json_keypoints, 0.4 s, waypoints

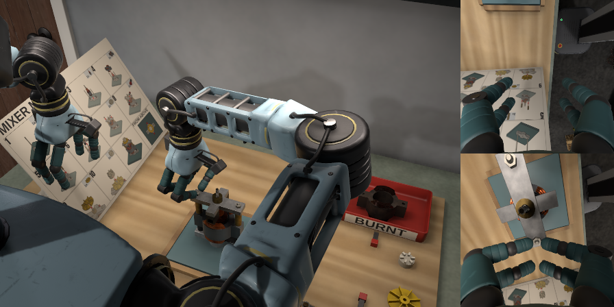R 464 -20 142, 0 0 -100, -95 32 0, 9, tips 19 -13 108, 19 12 108, -19 10 108, -19 -11 108. L 391 194 215, 1 -1 -100, -100 6 -1, 74, tips 18 45 131, 19 -45 131, -19 -45 131, -19 45 131. Base. Camera -116 -324 780, 72 27 -64, 34 -94 -1
{"right": {"points": [464.1, -19.5, 261.6, 477.3, -24.4, 141.6, 450.2, -15.2, 141.6], "thumb": [18.6, -12.5, 108.1], "index": [18.6, 12.3, 108.1], "middle": [-18.6, 10.2, 107.5], "ring": [-18.6, -10.5, 107.8]}, "left": {"points": [390.8, 194.6, 334.8, 344.4, 196.6, 214.5, 438.5, 191.4, 215.1], "thumb": [18.4, 45.2, 131.0], "index": [18.6, -45.2, 131.0], "middle": [-18.6, -45.0, 131.0], "ring": [-18.6, 45.1, 131.0]}, "base": [0.0, 0.0, 0.000]}

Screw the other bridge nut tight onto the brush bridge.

{"right": {"points": [445.9, -23.4, 261.7, 456.4, -14.0, 141.7, 434.8, -33.0, 141.7], "thumb": [18.6, -12.5, 109.1], "index": [18.6, 12.4, 109.0], "middle": [-18.6, 12.2, 108.5], "ring": [-18.6, -12.6, 108.8]}, "left": {"points": [390.8, 194.6, 334.7, 344.3, 196.7, 214.5, 438.7, 191.4, 215.0], "thumb": [18.2, 45.6, 130.5], "index": [18.6, -45.5, 131.0], "middle": [-18.6, -45.0, 130.9]}, "base": [-0.1, -0.2, 0.000]}
